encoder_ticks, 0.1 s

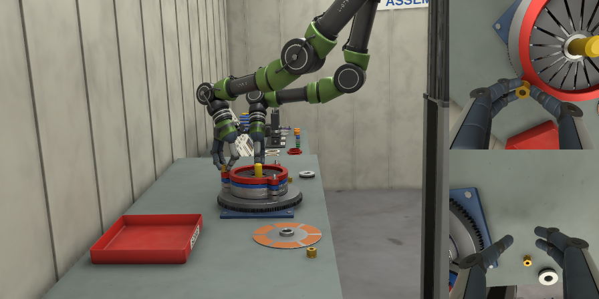R joints 12 6 78 39 -94 77, 488 -237 78, 0 0 -100, 1 -100 0, 34, tips 0 -26 146, 12 25 146, -12 26 146. L joints -25 37 40 -11 -111 -17, 574 6 127, 7 -5 -100, -74 67 -9, 10, tips 0 14 143, 12 -12 145, -12 -14 145. Torso joints 839. Base. Camera 321 1612 519, 15 -97 -20, -99 -14 -6
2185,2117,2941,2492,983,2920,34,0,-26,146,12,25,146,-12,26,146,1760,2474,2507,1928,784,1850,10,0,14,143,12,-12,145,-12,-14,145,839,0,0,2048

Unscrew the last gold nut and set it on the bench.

2185,2117,2940,2492,983,2920,34,0,-27,146,12,25,146,-12,25,146,1802,2482,2494,2184,782,2277,0,0,-14,126,12,8,135,-12,10,133,839,0,0,2048
